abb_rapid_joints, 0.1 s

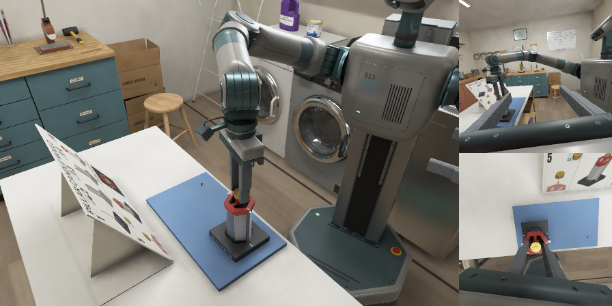R joints 115 19 -114 67 -62 86 72, 723 -141 1037, -1 0 -100, -49 -87 1, 36. L joints 48 40 -3 103 -47 87 -32, 516 216 1188, -14 -99 -7, -99 14 5, 128. Torso joints 629. Base. Camera 1208 202 1567, -65 -50 -58, -61 80 -1
T_ROB_R: MoveAbsJ [115.1,18.6,-114.3,67.3,-62.0,86.0,71.8], vmax, fine, tool0;
T_ROB_R: g_MoveTo 36.0;
T_ROB_L: MoveAbsJ [48.1,39.5,-3.2,102.8,-47.1,87.4,-32.0], vmax, fine, tool0;
T_ROB_L: g_MoveTo 128.0;
Set_torso [628.6];
Set_base [0.0,0.0,0.0];

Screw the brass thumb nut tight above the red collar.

T_ROB_R: MoveAbsJ [112.9,19.8,-109.3,67.9,-66.1,88.3,35.9], vmax, fine, tool0;
Set_base [-0.2,0.0,0.0];
